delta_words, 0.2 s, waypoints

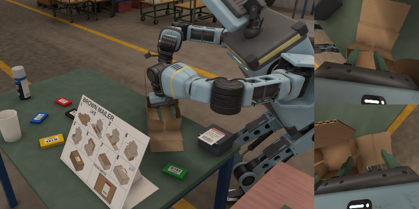R 8 633 1279, -21 97 -12, -7 11 99, 83. L 43 655 1024, 18 98 1, -98 18 -6, 44. Base. Camera 727, 0 50 87, 100 0 0

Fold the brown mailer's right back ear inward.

R right 3 down 9 away 51 tipaway 3 ccw 2 tipright 5 close 6 L right 1 down 17 near 1 tipright 1 open 2
